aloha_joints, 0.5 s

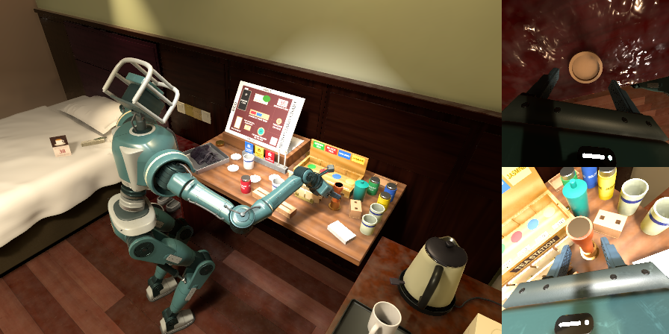R joints 55 59 -40 78 -129 57 22, 647 -491 375, 75 -14 -64, -18 -98 1, 56. L joints 64 83 -121 70 -66 36 -34, 254 626 52, 0 0 -100, -18 -98 0, 93. Torso joints 322. Base. Camera -214 -1191 1239, 44 69 -57, 84 -54 0
[1.116, 1.449, -2.121, 1.225, -1.159, 0.627, -0.597, 0.84, 0.955, 1.032, -0.702, 1.364, -2.249, 0.986, 0.386, 0.51, 0.322, 0.000, 0.000, 0.000]

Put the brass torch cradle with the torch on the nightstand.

[1.115, 1.449, -2.121, 1.225, -1.158, 0.627, -0.597, 0.84, 0.917, 0.944, -0.729, 1.219, -2.290, 0.859, 0.350, 0.51, 0.322, 0.000, 0.000, 0.000]
